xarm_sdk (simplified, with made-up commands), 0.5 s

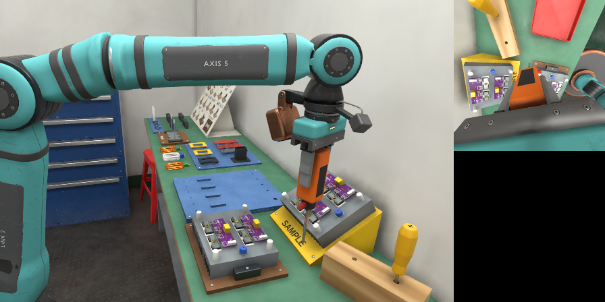R 388 -569 235, 0 1 -100, -95 31 0, 42. Base. Camera -185 -689 497, 82 45 -36, 49 -87 3
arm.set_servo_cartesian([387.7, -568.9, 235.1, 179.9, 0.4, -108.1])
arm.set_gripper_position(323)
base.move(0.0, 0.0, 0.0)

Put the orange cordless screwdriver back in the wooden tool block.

arm.set_servo_cartesian([422.0, -674.5, 225.3, 180.0, 0.2, -108.1])
arm.set_gripper_position(228)
base.move(-0.1, 0.0, 0.0)
